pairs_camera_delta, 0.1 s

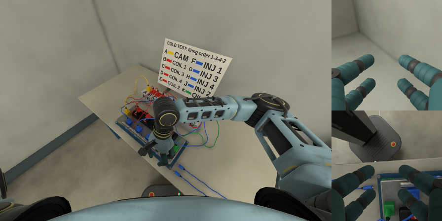R -28 180 437, -12 80 59, -74 -47 48, 30, tips 19 -23 131, 19 23 131, -19 23 131, -19 -23 131. L -424 -312 177, 11 -98 -19, 47 -12 88, 30, tips 19 23 131, 19 -24 131, -19 -24 131, -19 23 131. Base. Head -2 52. Camera 1470, 0 -61 -79

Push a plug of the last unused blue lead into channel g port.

R: position x=+4 y=+0 z=-5 rotation rx=-8.0 ry=-0.5 rz=+9.6 grip=-1 thumb thumb_x=+0 thumb_y=+0 thumb_z=+0 index index_x=+0 index_y=+0 index_z=+0 middle middle_x=+0 middle_y=+0 middle_z=+0 ring ring_x=+0 ring_y=+0 ring_z=+0 | L: position x=+0 y=+0 z=+0 grip=+1 thumb thumb_x=+0 thumb_y=+1 thumb_z=+0 index index_x=+0 index_y=+0 index_z=+0 middle middle_x=+0 middle_y=+0 middle_z=+0 ring ring_x=+0 ring_y=+0 ring_z=+0 | base forward=+0 left=+0 turn_left=+0.0 | head pan=+0.1 tilt=+0.0
